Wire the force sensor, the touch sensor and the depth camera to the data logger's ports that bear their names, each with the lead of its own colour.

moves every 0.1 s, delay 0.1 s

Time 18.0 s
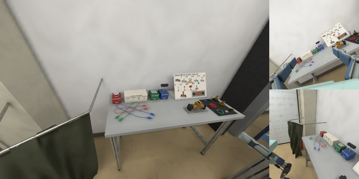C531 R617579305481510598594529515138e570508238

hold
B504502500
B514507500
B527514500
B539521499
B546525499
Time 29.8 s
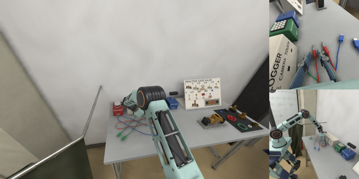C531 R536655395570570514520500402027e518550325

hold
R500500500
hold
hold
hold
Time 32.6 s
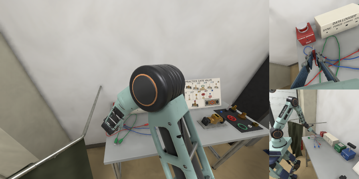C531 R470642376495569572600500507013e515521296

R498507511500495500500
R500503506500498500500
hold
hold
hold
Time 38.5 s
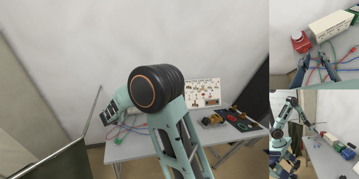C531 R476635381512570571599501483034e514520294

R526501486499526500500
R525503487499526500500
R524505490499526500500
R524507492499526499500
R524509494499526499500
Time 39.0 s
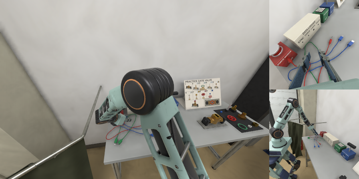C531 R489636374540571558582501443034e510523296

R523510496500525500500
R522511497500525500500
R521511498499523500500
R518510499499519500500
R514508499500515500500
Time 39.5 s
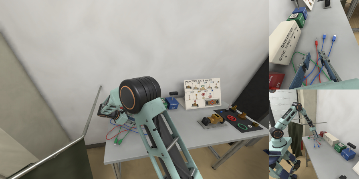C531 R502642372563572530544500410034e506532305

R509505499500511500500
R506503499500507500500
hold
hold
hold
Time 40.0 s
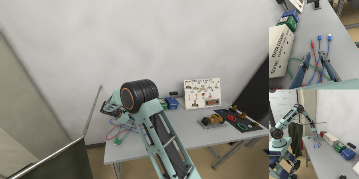C531 R506644372567572521530500405034e506536309

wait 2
R504502502
R509504504
R518507507
R525510509
R529513511
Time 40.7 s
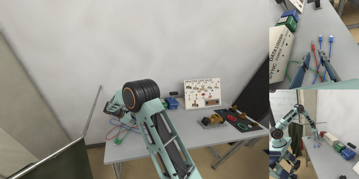C531 R512646374567572521530500405034e507536310

R527515511500499500500
R519515507
R510514504
R505511502
R503509501
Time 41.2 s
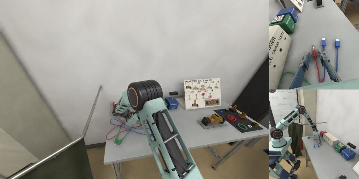C531 R522654378567571521531500405034e511539314

R502505500
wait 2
R501501500
R501500500500500500490
R501500500500500500490
R501500500499500500468
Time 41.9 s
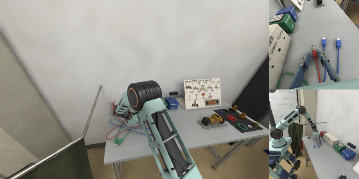C531 R523655378566571522531500405032e511540315

hold
R500500500500500500500
hold
hold
hold
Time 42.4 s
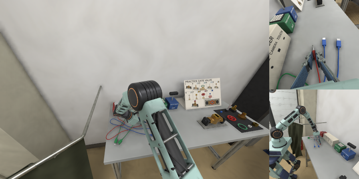C531 R523655378567571522531500405013e511540315

R499495500500499500500
R500489500500498500500
R500479500500496500500
R500471500500494500500
R498472501500486500500
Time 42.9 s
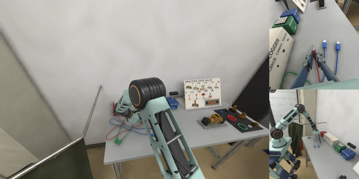C531 R523648378565572525536500407013e512536312

R496479502500479500500
R495488502500475500500
R494496503500473500500
R494500503500473500500
R494500502500473500500
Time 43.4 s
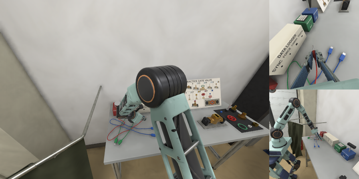C531 R520640380549571550572500430013e518523300

R494500502500473500500
R494500502500473501500
R493500502500473501500
R494500501500473501500
R494500502500474500500
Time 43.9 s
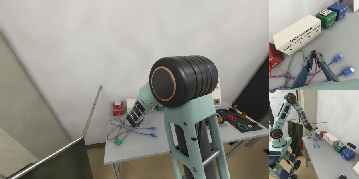C531 R517640381517571568597500475013e525516293

R493501504500474500500
R493507511500479501500
R494512518501484501500e529512524
R495511518501490500500e524513523
R497507513500495500500
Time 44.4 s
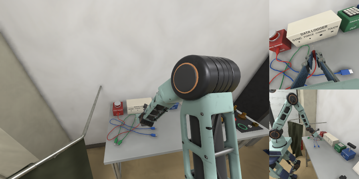C531 R514644386491571569599500513013e538517297

R498503507
hold
R501500500501500500500
hold
R500500500
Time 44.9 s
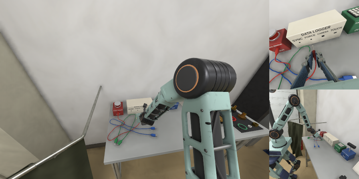C531 R513646388489571570599500516013e542519301

hold
hold
hold
R499500504
R498500507500499500500e505503504
R497500512e507505507
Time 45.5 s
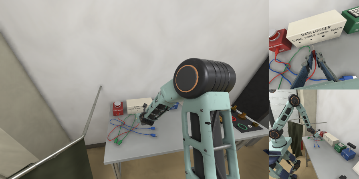C531 R513646389489571570599500516013e542520302

R497499516501500500500e506507509
R497500516e504507509
R497500514e503506507
R498500511
R499500509
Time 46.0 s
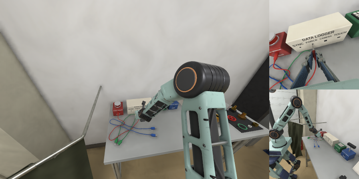C531 R511646397489570570599500516013e544523306

R499499508
R498500507
hold
R499500502
hold
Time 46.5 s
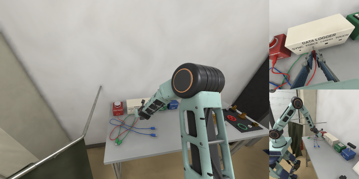C531 R511646400489571570599500516013e543524307

hold
R499500504
R498500507
R498500510
R497500512
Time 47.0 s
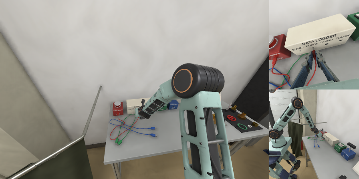C531 R511646401489571570599500516013e543524308

R497499513
R497500517
R496500518
R496500518
hold
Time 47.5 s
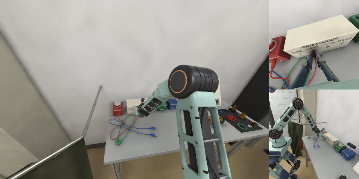C531 R510646405489572569599500516013e541525309

hold
R498499506
R499499504
R499499501
R500499499
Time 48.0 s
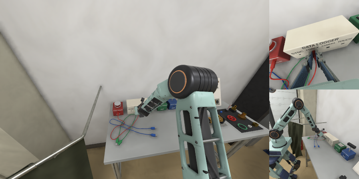C531 R510646405489571569599500516013e541525309

hold
hold
R500499500501500500521
R500499501
hold
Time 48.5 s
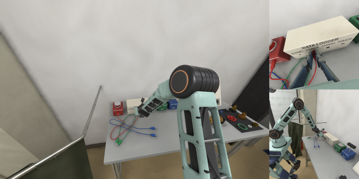C531 R510646405489570570599500516016e543525309

hold
hold
hold
R500497496
R501493492
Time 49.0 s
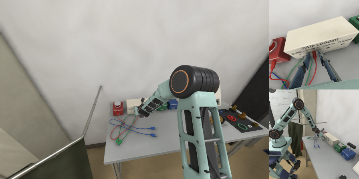C531 R510645405489570570599500516034e543526309

R503485486
R504481480499502500500
R505483477499510500500
R506490478500518500500
R506497483500524500500
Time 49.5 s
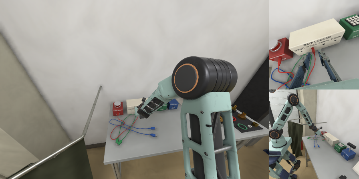C531 R512637395495570571600500506034e540518300

R506502486499527500500
R505504488499527499500
R505505488499527499500
R505505488499528500500
R505505488499527500500
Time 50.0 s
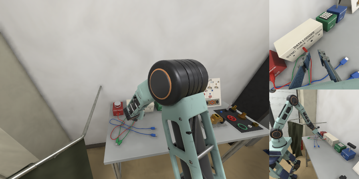C531 R515638388529571564591501458034e525518297

R505505488499527500500
R504504489500527500500
R504504489500527500500
R504504488499527500500
R504504488499527500500
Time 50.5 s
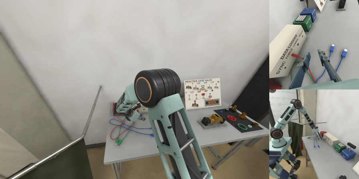C531 R518641381556572541558501418034e517526304

R504504488499526500500
R504504488499526500500
R504504488500525500500
R503504489500522500500
R503503491500517500500
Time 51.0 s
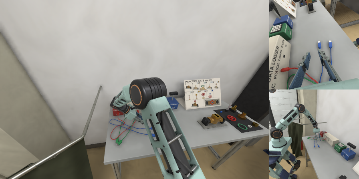C531 R520643374568573509512500401034e513536312

R502502494500512500500
R502501497500507500500
hold
R501500500500501499500
hold
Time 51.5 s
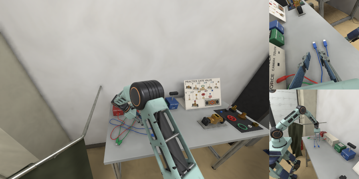C531 R521644372568573497496500400034e512540315

hold
hold
R504501499500499501500
R509504498500498501500
R517507496500497500500
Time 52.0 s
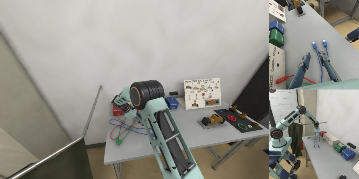C531 R522644372569573498497500400034e513540315

R523511495500496500500
R526514495500496500500
R525515495500496500500
R518515497
R510513498
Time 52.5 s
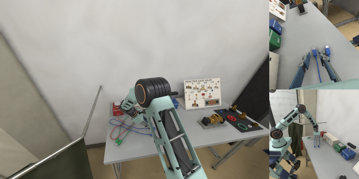C531 R535651369569572503504500400034e517537315

R505512500
R503509500
hold
hold
hold
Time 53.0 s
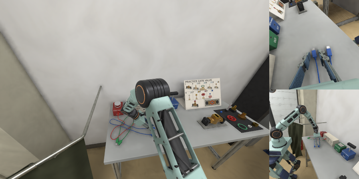C531 R537655370569572503504500400034e517538316

R500501500499499500500
R500500500499499500490
R500500500500499500466
hold
hold
hold
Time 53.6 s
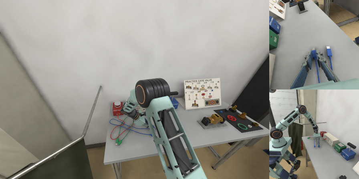C531 R537655369569572504505500400017e517538316

hold
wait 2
R500495500
R500490500500498500500
R500482500500496500500
R500475501500494500500
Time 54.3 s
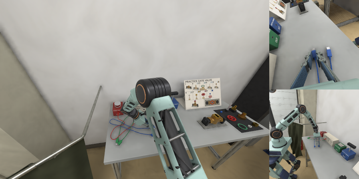C531 R537653369569572504506500400016e517536315

R499471504500488500500
R498474507500482500500
R497484509500478500500
R496495511500476500500
R496500512500475500500
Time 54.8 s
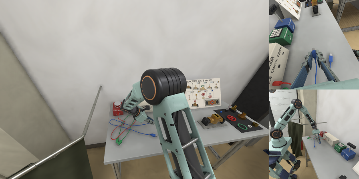C531 R536641372566573520529500404016e521525304

R496500511500475500500
R496500510500475500500
R495500511500475500500
R495500511500474501500
R495500510500475501500
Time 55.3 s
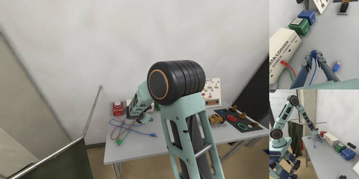C531 R533640379548572550573500432016e525519297

R495500510501475501500
R495500511501474500500
R495500510500474500500
R495500510500475501500
R494501512500476501500
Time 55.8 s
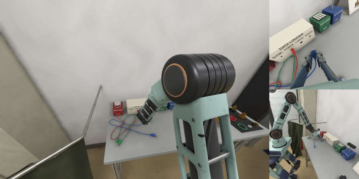C531 R531640384518572567597500474016e532515293

R494503513500477500500e541504509
R494507518500481500500e543511516
R495510522501486501500
R496509519501491501500
R498505512501495501500
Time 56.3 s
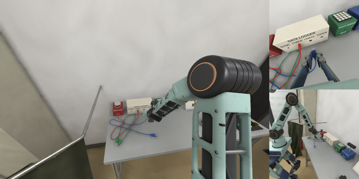C531 R528644392492573568599500511016e550519300

R499502506e512506506
Re507503503
hold
hold
hold
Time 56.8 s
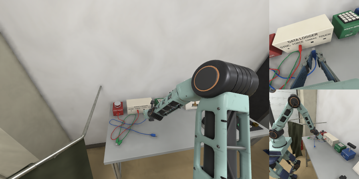C531 R527645395489572568599500516016e555521303

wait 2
R500500504
R499500509500499499500
R499501514e501506507
R498501517500500499500e503507509
R498500516e502507508
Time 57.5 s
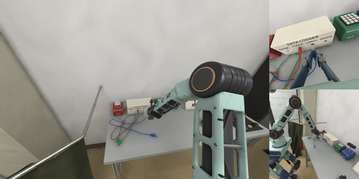C531 R527646400489572568599499516016e555523305

R498499513
R499500509
R499500507
R499500505
hold
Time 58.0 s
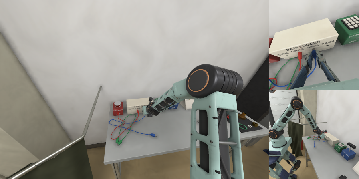C531 R526645405490573568599499516016e555525308

hold
hold
R499500505e506503503
R499500508
R498500511
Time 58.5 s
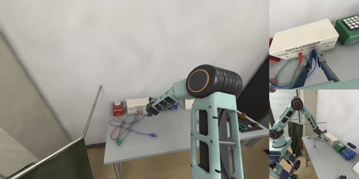C531 R526645406490573568599499516016e555526308

R498500513
hold
R498500508502500500500
hold
hold
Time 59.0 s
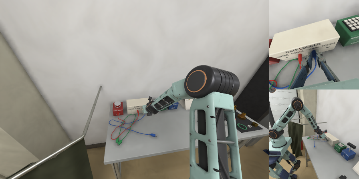C531 R526646408490573567599499516016e554526309

R499500506
R499500504
R500500501
R500500499
hold
R500499499
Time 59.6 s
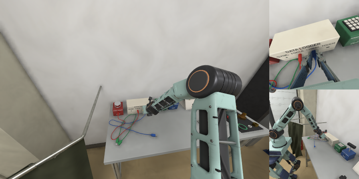C531 R526646407490572568599499516016e556526309

hold
hold
R500499500500500500518
hold
hold
hold
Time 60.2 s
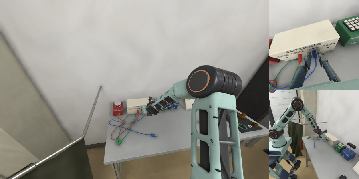C531 R526645407489572568599499516026e556526309

hold
R500498497
R501494494
R502487487
R502482481500502500500
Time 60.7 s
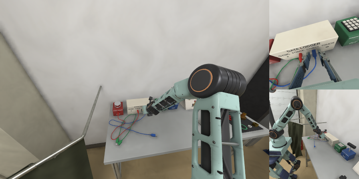C531 R526643405489572568599499516034e556525307

R502481476500508500500
R500483474500515500500
R498489476500521500500e464486481
R498495480500525500500
R498500481499526499500
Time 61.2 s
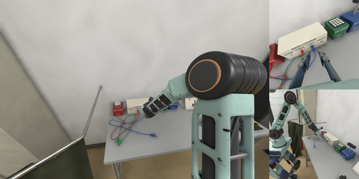C531 R526635394503572570600500496034e546515295

R497500481499526499500
R497500480500526499500
R497501480500526499500
R496502480499526500500
R496504480499526500500
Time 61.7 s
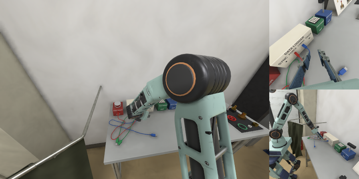C531 R525634382538572559584500446034e533516295

R497505481500526499500
R496506481500526499500
R495507480500526500500
R495507480500525500500
R496508480500525500500
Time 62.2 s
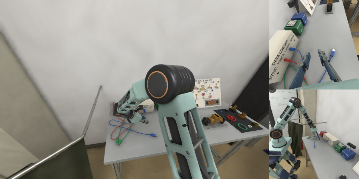C531 R523637371561572533548500412034e524523303

R496509481500525500500
R496509481499525500500
R497509483499524500500
R497508485500520500500
R497506488500515500500
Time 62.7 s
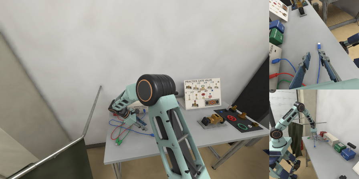C531 R521642360569572502503500400034e518532311

R498504491500511500500
R499503495500507500500
hold
hold
hold
R500500500
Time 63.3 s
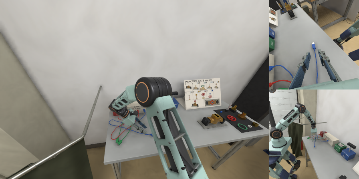C531 R520644357569572492489500401034e517535314

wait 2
R504502499
R509504499500501500500
R516507498
R523511497500501499500
R526513497
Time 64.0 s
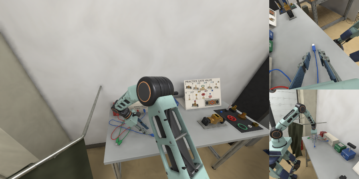C531 R525646356569572492488500401034e519535314

R524515497500501500500
R517515497
R510513498
R504511499
R502509500
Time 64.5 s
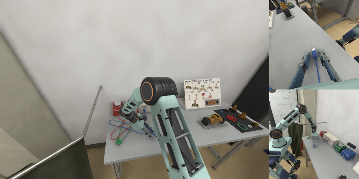C531 R535653355569572491487500401034e522536316

R501505500
hold
hold
R500501500
R500500500500501500490
R500500500500501500490
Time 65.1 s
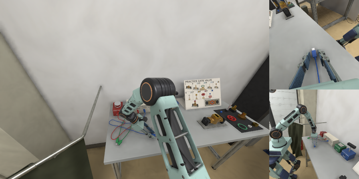C531 R535655355569571491487500401034e521537317

R501500501500500500466
hold
R500499500
hold
hold
